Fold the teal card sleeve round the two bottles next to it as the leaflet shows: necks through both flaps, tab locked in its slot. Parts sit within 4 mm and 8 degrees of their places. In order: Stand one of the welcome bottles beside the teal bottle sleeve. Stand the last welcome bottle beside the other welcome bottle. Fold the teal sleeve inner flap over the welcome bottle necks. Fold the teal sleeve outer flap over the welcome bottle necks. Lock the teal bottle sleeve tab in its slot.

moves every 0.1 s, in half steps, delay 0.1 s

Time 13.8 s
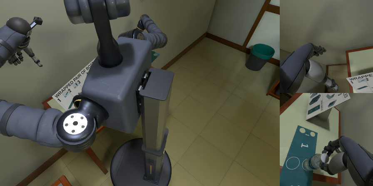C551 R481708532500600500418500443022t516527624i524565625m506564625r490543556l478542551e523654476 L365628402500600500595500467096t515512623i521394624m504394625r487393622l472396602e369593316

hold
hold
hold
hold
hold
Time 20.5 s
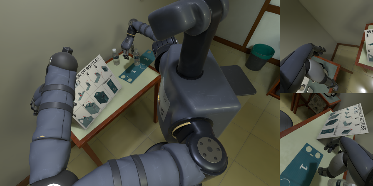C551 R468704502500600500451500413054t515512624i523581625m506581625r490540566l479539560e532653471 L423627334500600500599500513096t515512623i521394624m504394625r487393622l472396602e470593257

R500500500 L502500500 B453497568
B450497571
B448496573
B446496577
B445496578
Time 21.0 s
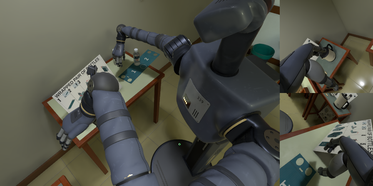C551 R455704481500600500477500403054t515512624i523581625m506581625r490540566l479539560e524653468 L457628307500600500592500539096t515512623i521394624m504394625r487393622l472396602e524593245

B444496580
B443495583
B441495583
R500500500 B441495582
B441495582
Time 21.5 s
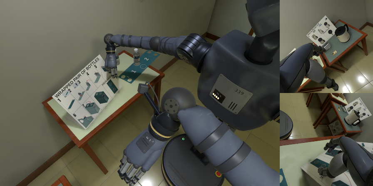C551 R448704453500600500508500400054t515512624i523581625m506581625r490540566l479539560e517653463 L504628289500600500575500566096t515512623i521394624m504394625r487393622l472396602e587593251

B442495583
B443495582
B443495581
B444495578
B446495576
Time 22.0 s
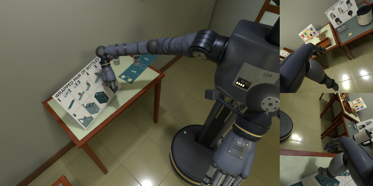C551 R449704424500600500539500408054t515512624i523581625m506581625r490540566l479539560e512653456 L555628286500600500551500586096t515512623i521394624m504394625r487393622l472396602e645593277

B448496573
B450496570
B452496567
R498502500 B455496564
B458497558
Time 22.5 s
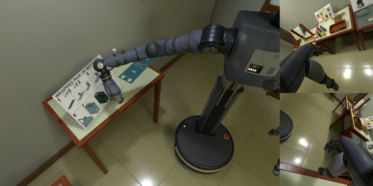C551 R458704401500600500563500423054t515512624i523581625m506581625r490540566l479539560e510653448 L598627297500600500524500597096t515512623i521394624m504394625r487393622l472396602e687593312

B461497552
R498500500 B464497548
R498500500 L496500499 B467498543
B471498536
B475499530
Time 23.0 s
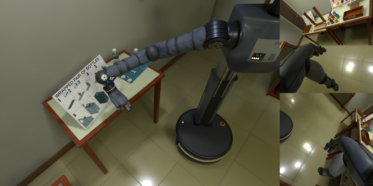C551 R468704385500600500578500437054t515512624i523581625m506581625r490540566l479539560e509653443 L626627313500600500504500600096t515512623i521394624m504394625r487393622l472396602e709593344

R500502500 B479499525
B483499520
R498500500 B487499516
R498500500 L498500498 B492499510
B496499505
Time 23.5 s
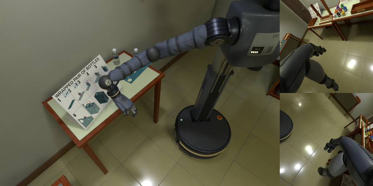C551 R474704381500600500583500445054t515512624i523581625m506581625r490540566l479539560e510653442 L638627322500600500495500600096t515512623i521394624m504394625r487393622l472396602e716593359

B499499500
B499499494
B499499485
B498499475
R499498504 B497499465
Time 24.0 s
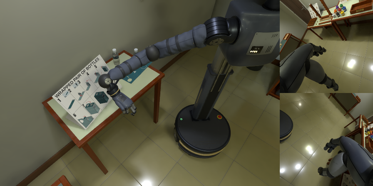C551 R472704386500600500582500442054t515512624i523581625m506581625r490540566l479539560e509653448 L634628323500600500498500600096t515512623i521394624m504394625r487393622l472396602e712593356

R499500504 L496500503 B495500457
R499500504 B494500448
B494500441
B494500434
R500500502 B493500429
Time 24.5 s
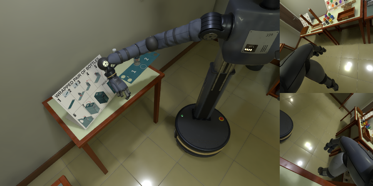C551 R463704421500600500570500428054t515512624i523581625m506581625r490540566l479539560e512653476 L610628328500600500516500599096t515512623i521394624m504394625r487393622l472396602e692593346

B492500424
L500498502 B492500420
B492500417
R500500502 B491500415
R500500502500502500500 L500500500 B491500415
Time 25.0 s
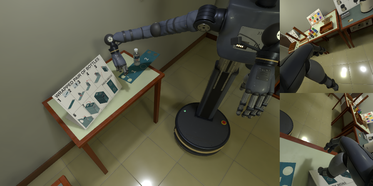C551 R463704481500600500544500410054t515512624i523581625m506581625r490540566l479539560e525653515 L574627347500600500546500589096t515512623i521394624m504394625r487393622l472396602e660593338

B491500415
R502498500 B491500417
B492500420
B492500424
B492500430
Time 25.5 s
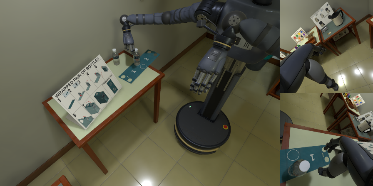C551 R478704530500600500517500401054t515512624i523581625m506581625r490540566l479539560e550653549 L549627372500600500568500573096t515512623i521394624m504394625r487393622l472396602e626593341

B493499435
B494499441
R500500498 L502500498 B494499449
R499500496 B495499458
R499498496500498500500 B496499467
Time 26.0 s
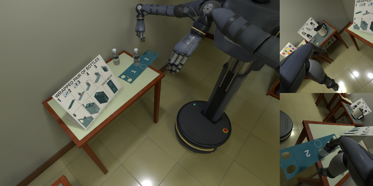C551 R501705568500600500494500400054t515512624i523581625m506581625r490540566l479539560e572653568 L534627397500600500583500555096t515512623i521394624m504394625r487393622l472396602e605593348

L501500496 B497499476
L501500496 B498499486
R497500496 L501500496
hold
hold
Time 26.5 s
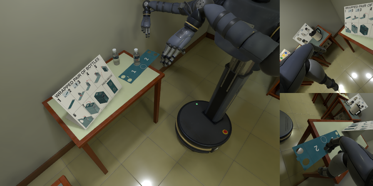C551 R507704575500600500490500400054t515512624i523581625m506581625r490540566l479539560e577653571 L531627403500600500586500551096t515512623i521394624m504394625r487393622l472396602e600593350

hold
hold
hold
hold
hold
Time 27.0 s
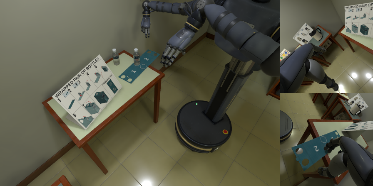C551 R506704574500600500490500400054t515512624i523581625m506581625r490540566l479539560e577653571 L532627402500600500586500551096t515512623i521394624m504394625r487393622l472396602e600593350

B500500500
R500508500e500510500 L500510500e500510500
R500524500e500524500 L500524500e500524500
R500538500e500538500 L500538500e500538500
R500548500e500544498 L500548500e500546498
R500550500e500544498 L500550500e500546498
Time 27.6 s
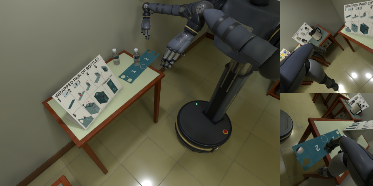C551 R506711574500600500490500400054t515512624i523581625m506581625r490540566l479539560e577661571 L532634402500600500586500551096t515512623i521394624m504394625r487393622l472396602e600600350

R500546500e500542498 L500546498e500544498
R500540500e500540500 L502540500e500542500
R502540500e500540500 L502540500e500540500
R500536500e500538500 L500538500e500538500
R500538500e500538500 L500538500e500538500
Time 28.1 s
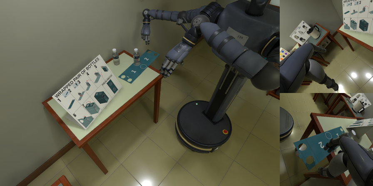C551 R506723574500600500490500400054t515512624i523581625m506581625r490540566l479539560e577672571 L532646402500600500586500551096t515512623i521394624m504394625r487393622l472396602e600612350

R500536500e500538502 L500536500e500538500
R502532500e502538502 L502532500e500536502
R500520500e502532502 L502520500e500526502
hold
hold
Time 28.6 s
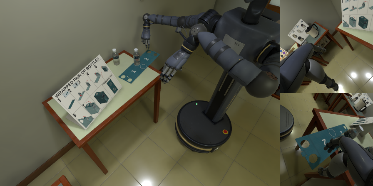C551 R506731574500600500490500400054t515512624i523581625m506581625r490540566l479539560e577680571 L532654402500600500586500551096t515512623i521394624m504394625r487393622l472396602e600619350

hold
hold
hold
R487492492500504500500
R471482482500510500500
